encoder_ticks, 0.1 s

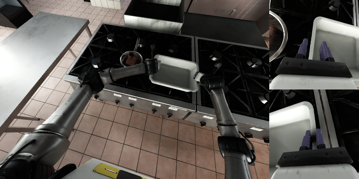R joints 41 37 -35 81 -148 52 30, 706 -343 136, 77 5 -64, -3 -99 -11, 16. L joints 67 13 -75 81 -159 70 70, 687 0 191, 77 -6 -64, -3 -100 7, 38. Torso joints 486. Base. Camera 218 16 697, 40 11 -91, 26 -97 0
2511,2467,1655,2965,367,2645,2385,16,2806,2198,1190,2966,244,2842,2849,38,486,0,0,2048

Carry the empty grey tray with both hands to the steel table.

2511,2467,1655,2965,365,2646,2385,13,2805,2196,1190,2960,244,2837,2848,38,486,0,0,2048
